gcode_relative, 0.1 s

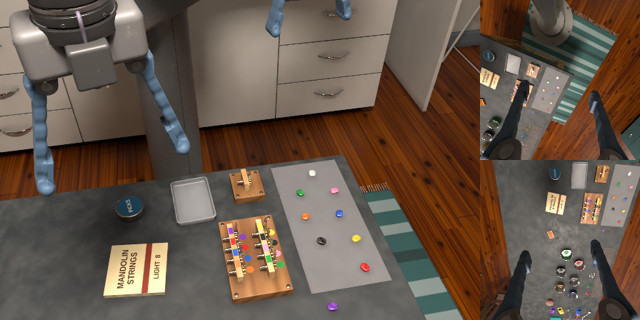R 443 -505 363, 0 0 -100, 51 86 0, 124. L 414 -39 313, 0 0 -100, 50 86 0, 124. Camera 756 -715 694, -43 59 -69, 81 58 -1

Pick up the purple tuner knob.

T1 G91 G1 X4.0 Y4.1 Z-5.1 A0.0 B0.1 C3.0 S84.0
